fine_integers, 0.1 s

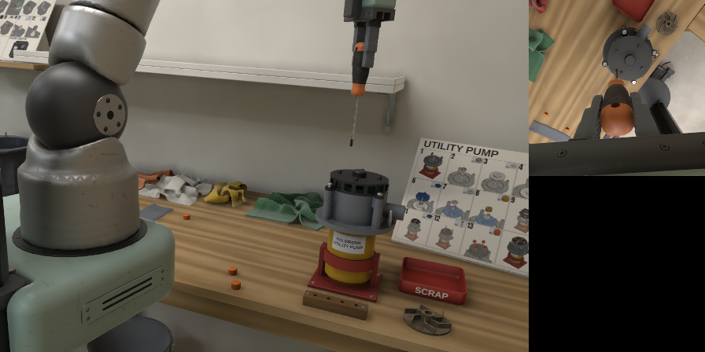R 545 -185 458, 0 0 -100, -68 -74 0, 31. Base. Camera -325 -480 448, 84 48 -25, 51 -86 7
54486,-18510,45801,-29243,11372,-26,3080,0,0,0

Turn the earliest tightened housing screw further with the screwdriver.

55646,-16878,44695,-31096,4633,-143,2156,1,6,0
